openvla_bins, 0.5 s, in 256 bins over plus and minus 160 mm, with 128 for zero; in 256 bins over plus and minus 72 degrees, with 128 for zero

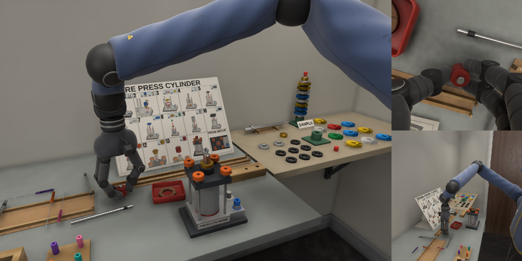R -204 159 711, 2 93 36, -81 23 -54, 12, tips 0 -17 176, 15 18 177, -15 18 178. Base. Camera 1234, -2 -93 -36

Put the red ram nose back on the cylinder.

151 60 90 128 130 128 0 128 128 128 128 128 128 128 128 128 128 128 128
